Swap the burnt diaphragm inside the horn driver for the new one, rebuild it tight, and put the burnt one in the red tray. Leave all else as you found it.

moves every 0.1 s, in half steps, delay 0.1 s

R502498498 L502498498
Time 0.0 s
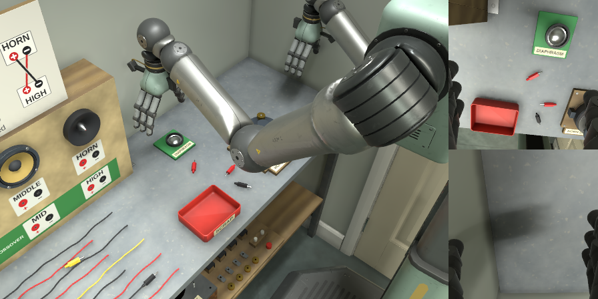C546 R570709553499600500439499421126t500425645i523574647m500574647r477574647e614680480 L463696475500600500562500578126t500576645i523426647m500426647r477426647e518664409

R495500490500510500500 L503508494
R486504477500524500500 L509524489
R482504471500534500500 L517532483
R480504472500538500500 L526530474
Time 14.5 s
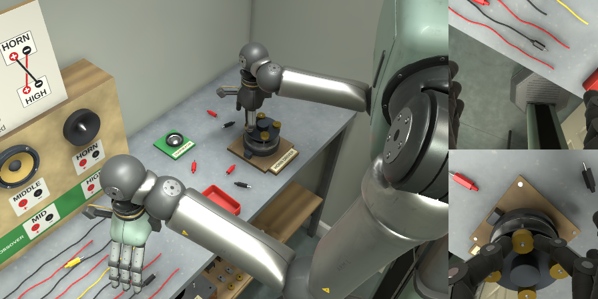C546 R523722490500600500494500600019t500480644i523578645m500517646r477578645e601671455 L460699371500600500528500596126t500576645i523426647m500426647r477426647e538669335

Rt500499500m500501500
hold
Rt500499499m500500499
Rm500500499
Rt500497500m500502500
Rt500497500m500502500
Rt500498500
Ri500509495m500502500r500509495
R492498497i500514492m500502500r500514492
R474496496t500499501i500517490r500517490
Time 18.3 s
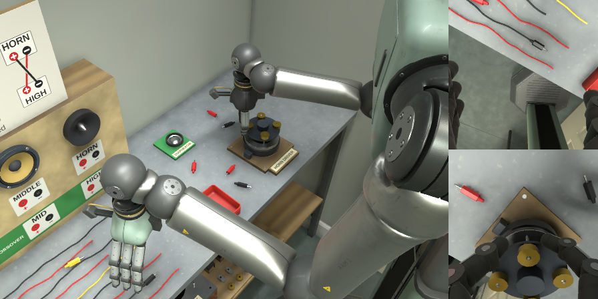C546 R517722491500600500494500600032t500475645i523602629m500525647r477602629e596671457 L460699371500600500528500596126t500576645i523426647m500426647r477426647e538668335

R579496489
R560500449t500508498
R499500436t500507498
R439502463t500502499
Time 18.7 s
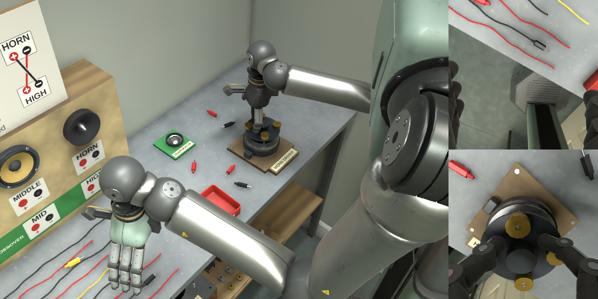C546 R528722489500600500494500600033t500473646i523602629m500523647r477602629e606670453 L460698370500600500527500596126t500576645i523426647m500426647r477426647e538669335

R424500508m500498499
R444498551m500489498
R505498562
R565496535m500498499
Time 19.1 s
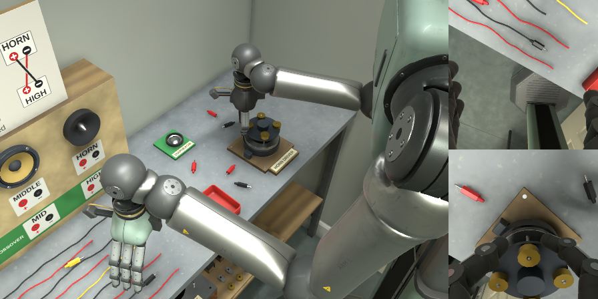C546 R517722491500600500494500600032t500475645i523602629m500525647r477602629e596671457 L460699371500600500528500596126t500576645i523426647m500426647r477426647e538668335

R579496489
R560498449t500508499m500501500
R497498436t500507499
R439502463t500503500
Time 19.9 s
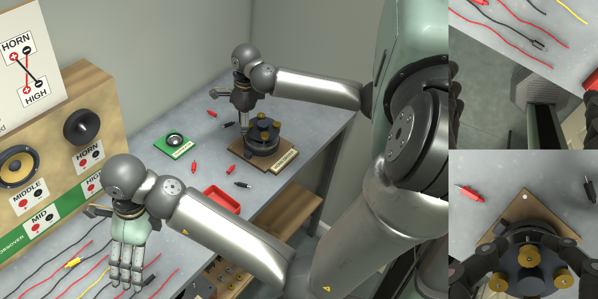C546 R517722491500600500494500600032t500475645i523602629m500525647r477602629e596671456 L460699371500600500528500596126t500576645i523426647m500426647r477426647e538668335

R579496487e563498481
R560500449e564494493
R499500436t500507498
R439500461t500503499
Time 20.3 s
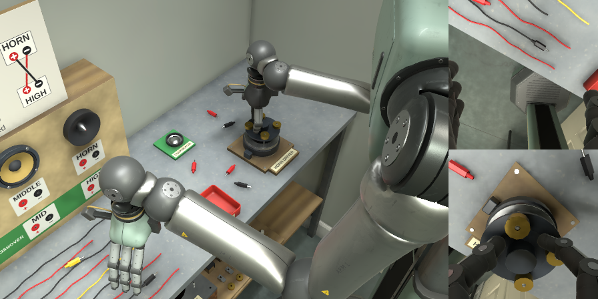C546 R528722489500600500494500600032t500473646i523602629m500523647r477602629e606670453 L460698370500600500527500596126t500576645i523426647m500426647r477426647e538669335

R427500496
R454500520t500499500m500489498
R490498527m500490498
Rm500497499
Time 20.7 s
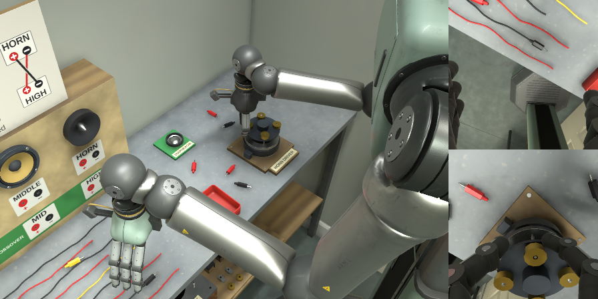C546 R518722488500600500494500600032t500476645i523602629m500526647r477602629e598671457 L460699371500600500528500596126t500576645i523426647m500426647r477426647e538668335

R508496503
Rm500501500
R500500500
hold
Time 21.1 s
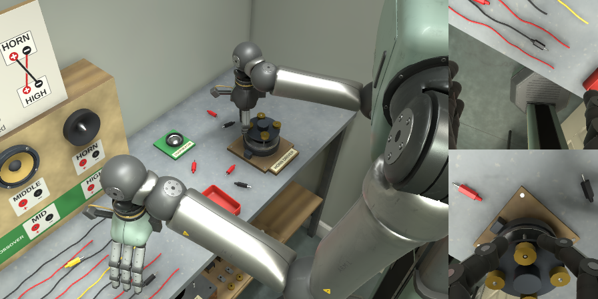C546 R518722490500600500494500600030t500475645i523602629m500523646r477602629e597671456 L460699370500600500527500596126t500576645i523426647m500426647r477426647e538669335

hold
R498498498
R498498498
hold
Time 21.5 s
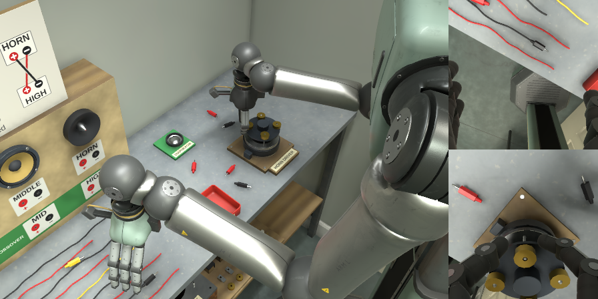C546 R517722490500600500494500600030t500475645i523602629m500523646r477602629e597671456 L460699371500600500528500596126t500576645i523426647m500426647r477426647e538669335

hold
R498500522
R501500540
R539498531
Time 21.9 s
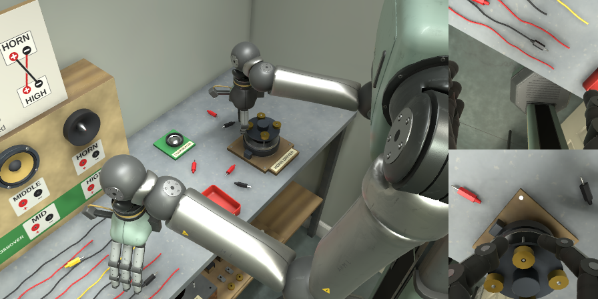C546 R517722492500600500494500600030t500475645i523602629m500523646r477602629e596671457 L460699371500600500528500596126t500576645i523426647m500426647r477426647e538669335

R575498506
R575502464
R539498437t500510498
R471500444t500506499
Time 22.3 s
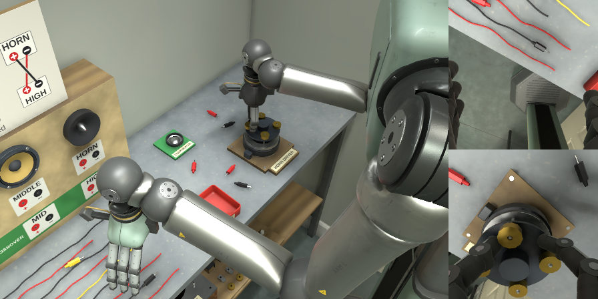C546 R527722490500600500494500600034t500472645i523602629m500523646r477602629e606670453 L460699370500600500528500596126t500576645i523426647m500426647r477426647e538669335

R426502484t500502500
R429498534
R469500563m500489498
R534496551m500496499
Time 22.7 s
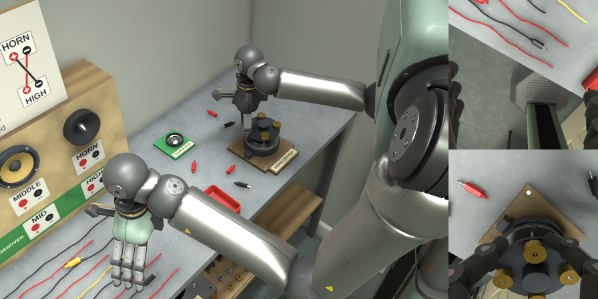C546 R518722489500600500494500600034t500475645i523602629m500527647r477602629e597671456 L460699371500600500528500596126t500576645i523426647m500426647r477426647e538668335

R581496513m500499500
R575498464
R539498439t500509498
R469500444t500505499
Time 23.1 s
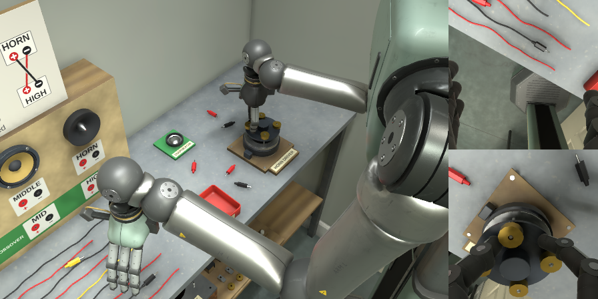C546 R527722492500600500494500600035t500471646i523602629m500523646r477602629e604670452 L460699370500600500527500596126t500576645i523426647m500426647r477426647e538669335

R424502484t500502500
R429498534
R471500563m500488498
R534496551m500496499
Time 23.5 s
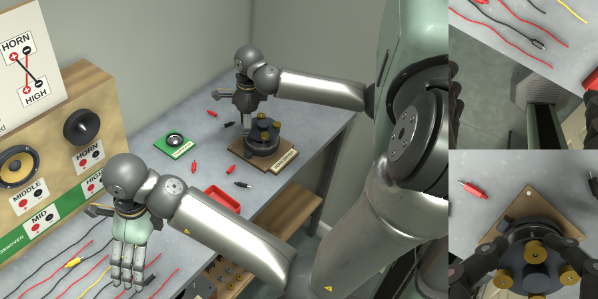C546 R518722489500600500494500600034t500475645i523602629m500527647r477602629e597671456 L460699371500600500528500596126t500576645i523426647m500426647r477426647e538668335

R579494513m500499500
R575500464t500502499
R537498439t500509498
R467500447
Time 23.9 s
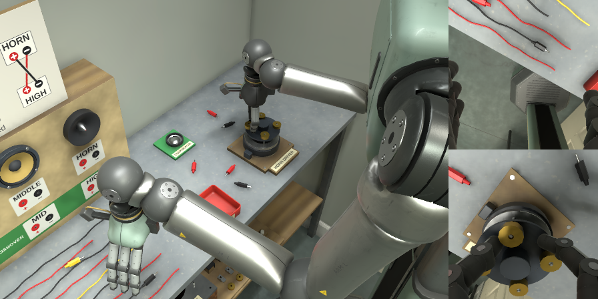C546 R527722492500600500494500600034t500471646i523602629m500523646r477602629e604671452 L460699370500600500527500596126t500576645i523426647m500426647r477426647e538669335

R425502486t500502500
R432500532m500494499
R477500562m500489498
R537496553m500496499
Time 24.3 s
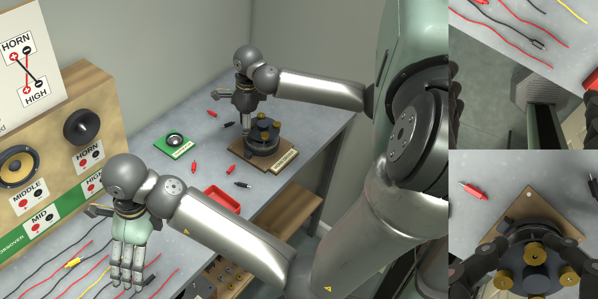C546 R517722489500600500494500600033t500475645i523602629m500526647r477602629e597671456 L460699371500600500528500596126t500576645i523426647m500426647r477426647e538668335

R578494518m500499500
R569500484
R530500475t500509498
R486502475
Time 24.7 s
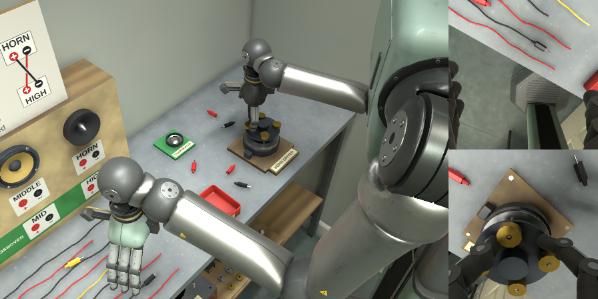C546 R526722494500600500494500600034t500471646i523602629m500523646r477602629e603671452 L460699370500600500527500596126t500576645i523426647m500426647r477426647e538669335

R467502489
R474500496
hold
hold
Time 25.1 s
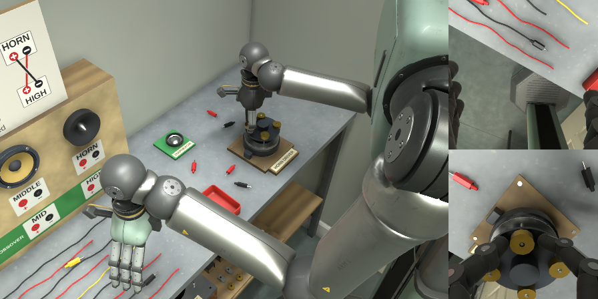C546 R522722491500600500494500600030t500475645i523602629m500523647r477602629e601671454 L460699371500600500528500596126t500576645i523426647m500426647r477426647e538669335

Rt500501500m500498500
Rt500504500m500495500
hold
Rt500504500m500495500
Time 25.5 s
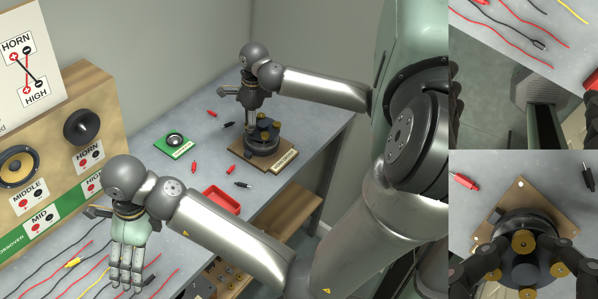C546 R523722490500600500494500600028t500476645i523602629m500522647r477602629e601671454 L460699371500600500528500596126t500576645i523426647m500426647r477426647e538669335

Rt500500501m500499500
Rt500504499i500499501m500494498r500499501
Rt500508498i500496503m500488496r500496503
Rt500511496i500494505m500484494r500494505
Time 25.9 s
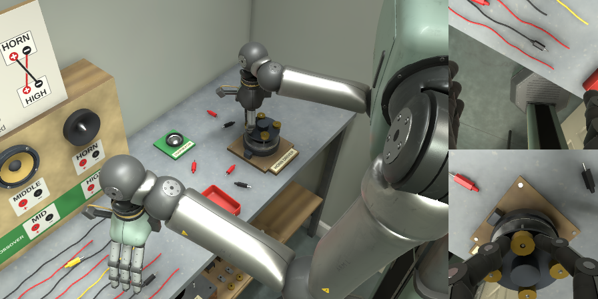C546 R522722490500600500494500600022t500478645i523602629m500518647r477602629e601671454 L460699371500600500528500596126t500576645i523426647m500426647r477426647e538669335

Ri500494505r500494505
Rt500510496i500494505m500484494r500494505
Rt500510497i500493505r500493505
Ri500493504r500493504
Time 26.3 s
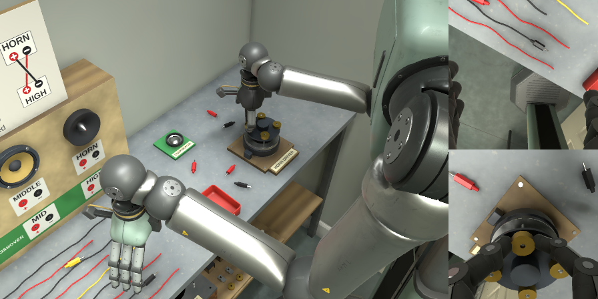C546 R522722490500600500494500600019t500480644i523596635m500517646r477596635e601671454 L460699371500600500528500596126t500576645i523426647m500426647r477426647e538669335

Ri500493504r500493504
Ri500493504r500493504
Ri500494504r500494504
R504498500
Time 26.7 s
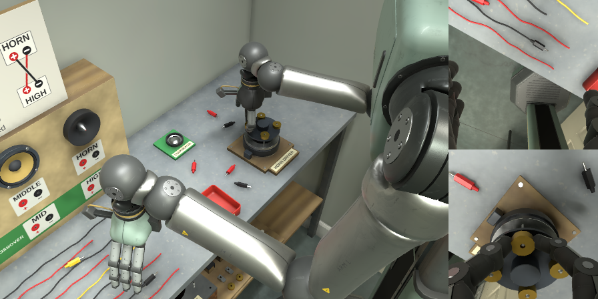C546 R522722490500600500494500600019t500480645i523588639m500517646r477588640e601671454 L460699371500600500528500596126t500576645i523426647m500426647r477426647e538669335

Ri500494503r500494503
R504498498i500493503r500493503
hold
hold
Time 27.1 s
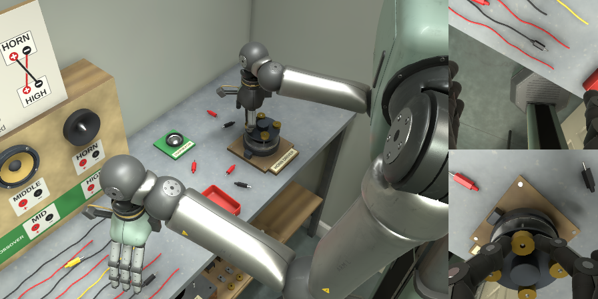C546 R523722490500600500494500600019t500480645i523581643m500517646r477581643e601671453 L460699371500600500528500596126t500576645i523426647m500426647r477426647e538669335

R504496500500484500500
R504496500500466500500
R504496498500438500500
R504496498500416500500
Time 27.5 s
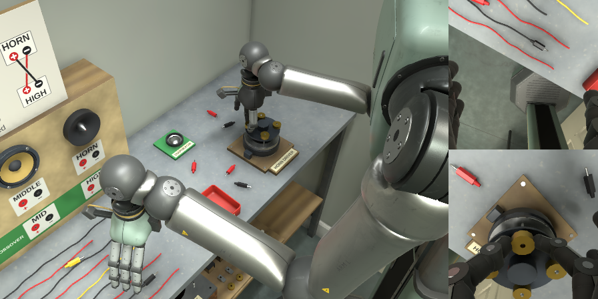C546 R523722490500600500476500597019t500480645i523578645m500517646r477578645e601671452 L460699371500600500527500596126t500576645i523426647m500426647r477426647e538669335

R504492500500426500500
R504486500500452500500
R504472498500476500500e501498514
R502460504
